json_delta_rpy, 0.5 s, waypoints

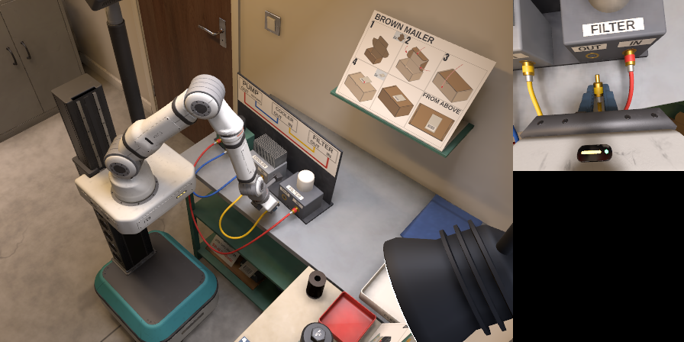R 418 332 54, 6 46 -89, 99 -14 -1, 16. Base. Camera 1033 -466 1374, -44 50 -75, 74 68 2

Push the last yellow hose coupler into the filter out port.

{"arm": {"position": {"x": -3.5, "y": 15.8, "z": -11.1}, "rotation": {"roll": 0.2, "pitch": -0.4, "yaw": 0.3}, "grip": 0.00}, "base": {"forward": -0.1, "left": 0.0, "turn_left": 0.0}}
